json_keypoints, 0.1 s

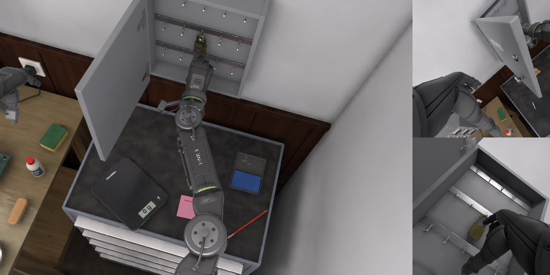R 846 -82 424, 81 15 -57, 58 -3 82, 60, tips 13 -11 103, 13 88 104, 5 36 63, -9 34 55, -18 33 50. L 525 220 575, 0 0 -100, -100 0 0, 81, tips 13 10 103, 18 -89 104, 3 -89 105, -11 -90 102, -24 -88 86. Camera 170 -210 1351, 45 4 -89, 26 -96 9
{"right": {"points": [748.6, -100.1, 492.2, 822.8, -81.1, 391.4, 869.1, -83.6, 457.1], "thumb": [12.5, -10.5, 103.0], "index": [12.7, 88.4, 104.0], "middle": [5.1, 36.5, 62.6], "ring": [-8.6, 33.9, 55.4], "little": [-17.6, 32.8, 50.0]}, "left": {"points": [525.2, 219.6, 694.8, 474.8, 219.5, 574.9, 575.4, 219.6, 574.8], "thumb": [12.6, 10.3, 103.3], "index": [17.7, -89.0, 104.3], "middle": [3.4, -89.5, 105.3], "ring": [-10.5, -90.1, 102.1], "little": [-23.6, -87.9, 85.8]}}

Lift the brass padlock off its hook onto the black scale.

{"right": {"points": [752.1, -107.0, 490.3, 826.4, -88.0, 389.7, 872.4, -90.4, 455.0], "thumb": [12.6, -10.7, 102.8], "index": [12.7, 89.1, 103.4], "middle": [5.2, 36.4, 62.7], "ring": [-7.9, 33.6, 55.4], "little": [-17.3, 32.8, 50.0]}, "left": {"points": [525.2, 219.9, 694.7, 474.9, 219.8, 574.7, 575.5, 219.9, 574.7]}}
